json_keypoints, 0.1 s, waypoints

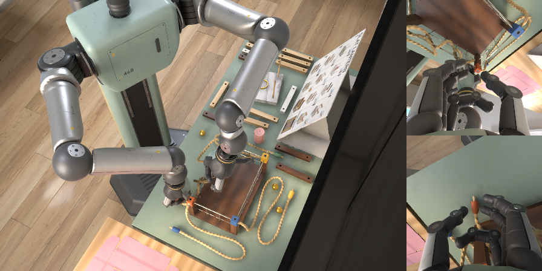R 452 -109 39, -10 -2 -99, -18 98 0, 23, tips 0 -21 145, 23 24 147, 0 19 147, -23 -21 97. L 541 -10 216, -13 -23 -96, 87 -49 0, 23, tips 0 21 145, 23 -24 147, 0 -19 147, -23 22 98. Base. Camera 1058 -305 1442, -46 25 -85, 55 83 -6
{"right": {"points": [463.9, -106.7, 158.0, 455.8, -130.1, 38.7, 448.2, -88.3, 38.6], "thumb": [0.0, -20.9, 145.1], "index": [23.0, 24.5, 146.7], "middle": [0.0, 19.3, 146.6], "ring": [-23.0, -21.5, 97.2]}, "left": {"points": [556.0, 17.9, 331.8, 559.4, -20.6, 216.2, 521.7, 0.7, 216.1], "thumb": [0.0, 21.5, 144.5], "index": [23.0, -23.9, 147.1], "middle": [0.0, -19.5, 146.8], "ring": [-23.0, 21.6, 97.5]}, "base": [0.0, 0.0, 0.000]}

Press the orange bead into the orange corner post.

{"right": {"points": [461.5, -106.5, 145.7, 457.3, -128.7, 26.0, 449.6, -87.7, 26.0], "thumb": [0.0, -20.9, 145.0], "index": [23.0, 24.6, 146.7], "middle": [0.0, 19.0, 146.7], "ring": [-23.0, -21.5, 97.6]}, "left": {"points": [556.1, 18.1, 331.8, 559.9, -20.7, 216.2, 521.2, 1.2, 216.1], "thumb": [0.0, 21.8, 144.8], "index": [23.0, -24.0, 147.1], "middle": [0.0, -18.9, 146.7], "ring": [-23.0, 21.6, 98.3]}, "base": [0.6, 0.2, 0.000]}
